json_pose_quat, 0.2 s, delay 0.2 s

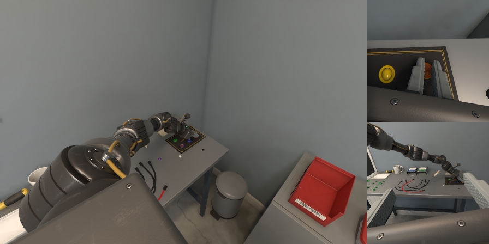R 482 -114 413, -20 98 -7, 97 21 15, 110. L 644 609 20, 76 -18 -63, -23 -97 0, 12. Camera 105 67 710, 50 61 -61, 78 -63 0
{"right": {"position": [0.482, -0.114, 0.413], "rotation": [0.494, -0.418, -0.600, -0.470], "gripper": 0.110}, "left": {"position": [0.644, 0.609, 0.020], "rotation": [0.050, 0.896, -0.105, 0.428], "gripper": 0.012}}

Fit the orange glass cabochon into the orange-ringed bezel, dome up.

{"left": {"position": [0.643, 0.609, 0.020], "gripper": 0.022}}
